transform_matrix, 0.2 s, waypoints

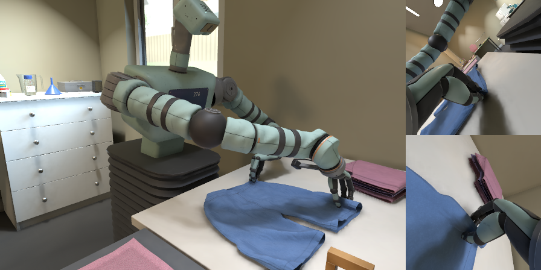R 625 130 14, 21 0 -98, 20 98 4, 20, tips 12 22 104, 17 54 105, 3 54 105. L 361 88 18, -1 -50 -87, 2 87 -50, 2, tips 13 -29 105, 18 -42 106, 4 -44 106. Base. Camera 800 -628 366, -66 71 -23, 73 69 1
right matrix: -0.958 0.197 0.209 0.625 0.202 0.979 0.000 0.130 -0.205 0.043 -0.978 0.014; gripper: 0.020; thumb: 0.012 0.022 0.104; index: 0.017 0.054 0.105; middle: 0.003 0.054 0.105
left matrix: -1.000 0.024 -0.011 0.361 0.026 0.868 -0.497 0.088 -0.003 -0.497 -0.868 0.018; gripper: 0.002; thumb: 0.013 -0.029 0.105; index: 0.018 -0.042 0.106; middle: 0.004 -0.044 0.106
base: 0.000 0.000 0.000

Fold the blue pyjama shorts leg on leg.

right matrix: -0.958 0.197 0.209 0.625 0.202 0.979 0.002 0.130 -0.204 0.044 -0.978 0.013; gripper: 0.012; thumb: 0.013 0.026 0.104; index: 0.017 0.050 0.105; middle: 0.003 0.050 0.105
left matrix: -1.000 0.024 -0.011 0.361 0.026 0.868 -0.496 0.087 -0.002 -0.497 -0.868 0.017; gripper: 0.000; thumb: 0.013 -0.031 0.104; index: 0.018 -0.039 0.105; middle: 0.004 -0.037 0.105
